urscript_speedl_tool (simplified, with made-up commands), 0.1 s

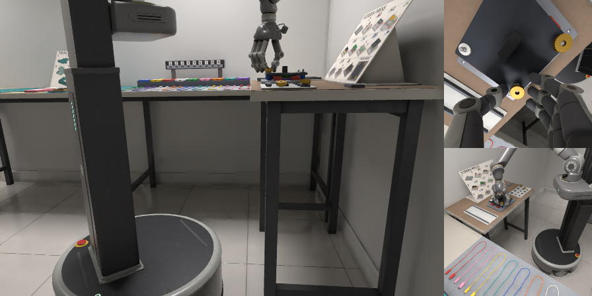R 194 -6 1299, 0 100 0, -85 0 -52, 38, tips 0 -32 176, 30 29 178, 0 30 178, -30 29 178. Base. Camera 909, -1 26 97, 100 2 0

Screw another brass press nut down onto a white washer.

speedl(in_tool([0.001, 0.005, -0.004, -0.09, 0.04, -0.04]), a=5)
rq_move(192)
set_thumb([0.000, 0.000, 0.000])
set_index([0.000, 0.000, 0.000])
set_middle([0.000, 0.000, 0.000])
set_ring([0.000, 0.000, 0.000])
set_base([0.000, 0.000, 0.00])
